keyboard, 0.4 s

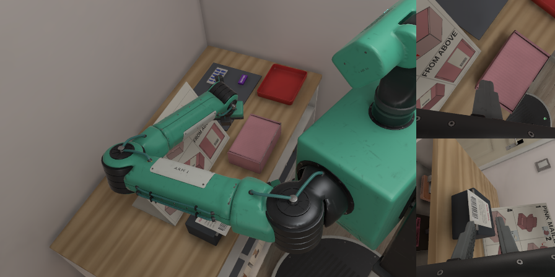R -23 1110 568, -95 24 -20, -27 -95 15, 31. L -70 1014 854, 2 94 35, 100 1 -6, 0. Base. Camera 1232, -11 79 61, 99 14 0

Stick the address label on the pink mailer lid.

R> a17 f21 s5
